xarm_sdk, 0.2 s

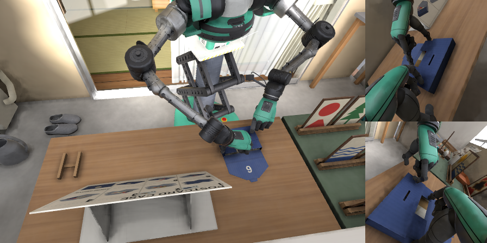R 523 -244 33, 3 14 -99, 29 95 14, 69, tips 15 -9 123, 15 105 124, 6 44 74, -10 40 66, -21 39 60. L 467 -110 24, -2 1 -100, -59 81 2, 30, tips 16 -16 107, 16 -78 107, 7 -43 75, -10 -40 66, -22 -39 60. Base. Camera 756 -620 695, -53 30 -79, 48 88 2
right.set_servo_cartesian([522.7, -244.1, 33.5, 171.9, -0.5, 163.1])
right.set_gripper_position(608)
right.move_thumb(15.4, -9.1, 122.5)
right.move_index(15.3, 105.3, 123.9)
right.move_middle(6.3, 43.8, 74.1)
right.move_ring(-9.9, 40.3, 65.8)
right.move_little(-21.1, 39.1, 59.8)
left.set_servo_cartesian([467.2, -110.2, 23.6, 178.7, -0.6, -143.6])
left.set_gripper_position(261)
left.move_thumb(15.8, -16.2, 106.8)
left.move_index(16.2, -78.3, 107.1)
left.move_middle(6.5, -43.2, 74.5)
left.move_ring(-10.4, -39.9, 65.9)
left.move_little(-21.6, -38.9, 59.9)
base.move(0.0, 0.0, 0.0)

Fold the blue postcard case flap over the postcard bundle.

right.set_servo_cartesian([523.3, -244.0, 33.1, 171.9, -0.5, 163.1])
right.set_gripper_position(593)
right.move_thumb(15.9, -7.8, 123.1)
right.move_index(15.2, 105.2, 124.0)
right.move_middle(6.1, 43.8, 74.6)
right.move_ring(-9.7, 40.3, 66.2)
right.move_little(-21.2, 39.3, 59.7)
left.set_servo_cartesian([466.5, -110.2, 18.7, 177.8, -0.6, -143.8])
left.set_gripper_position(281)
left.move_thumb(15.7, -15.9, 106.5)
left.move_index(15.9, -83.0, 109.3)
left.move_middle(6.6, -43.2, 74.5)
left.move_ring(-9.6, -40.5, 66.4)
left.move_little(-20.8, -38.9, 59.6)
base.move(0.0, -0.1, 0.0)
